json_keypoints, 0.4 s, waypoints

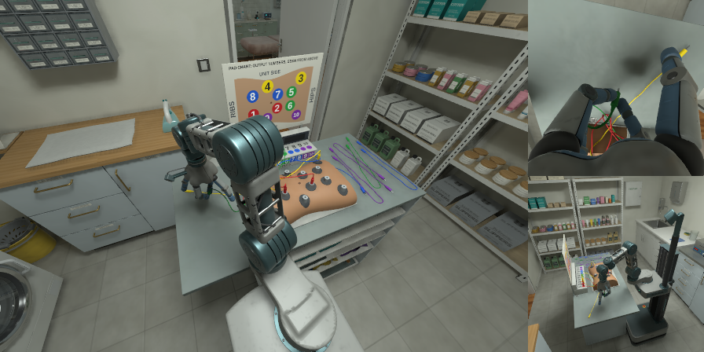R 528 154 1006, 0 0 -100, 81 -59 0, 5, tips 0 -11 157, 100 0 155, 0 13 158, -98 0 156. Base. Camera 15 132 1570, 65 -27 -71, -38 -93 0
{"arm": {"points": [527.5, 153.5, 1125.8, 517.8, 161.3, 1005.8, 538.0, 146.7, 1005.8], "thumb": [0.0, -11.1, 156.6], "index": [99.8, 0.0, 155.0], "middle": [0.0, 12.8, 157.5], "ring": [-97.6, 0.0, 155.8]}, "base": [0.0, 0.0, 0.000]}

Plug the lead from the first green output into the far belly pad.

{"arm": {"points": [523.0, 34.8, 1171.6, 517.4, 43.1, 1051.6, 527.4, 25.8, 1051.6], "thumb": [0.0, 7.5, 144.9], "index": [99.1, 0.0, 155.4], "middle": [0.0, -17.1, 137.5], "ring": [-97.2, 0.0, 156.0]}}
